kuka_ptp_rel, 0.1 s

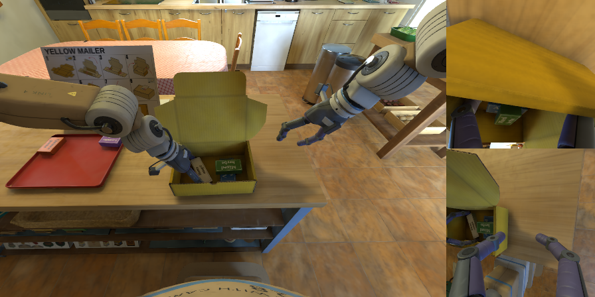R joints 119 44 -106 112 -61 12 -107, 437 -195 144, 24 34 -91, 4 -94 -34, 53, tips 0 -35 146, 0 34 147. L joints 102 25 -113 109 -45 -6 19, 414 80 22, 20 -39 -90, 89 46 0, 115, tips 0 66 146, 0 -66 147. Torso joints 465. Base. Head 0 48. Camera 104 -1 482, 67 0 -75, 0 -100 0

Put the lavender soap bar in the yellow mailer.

R: GRIP(52.7)
L: GRIP(119.9)
